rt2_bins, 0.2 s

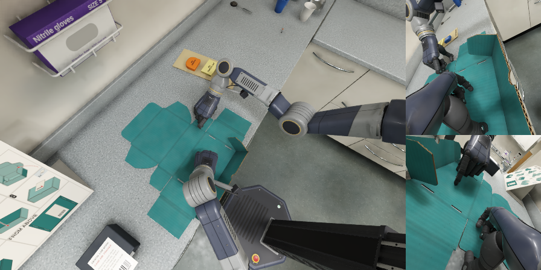R 568 -134 2, 1 12 -99, 1 99 12, 33, tips 16 13 108, 16 78 108, 6 43 74, -10 40 66, -21 39 59. L 447 30 17, 0 0 -100, -34 94 0, 48, tips 15 -3 124, 15 -90 125, 6 -44 68, -10 -40 60, -21 -41 54. Base. Camera 410 200 694, 18 -37 -91, -83 -56 6

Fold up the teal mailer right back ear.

0 128 128 131 128 128 128 179 128 128 128 128 128 128 128 128 128 128 128 128 128 128 128 128 128 128 128 128 128 127 128 129 129 128 126 128 128 128 130 128 128 129 127 129 129 128 128 128
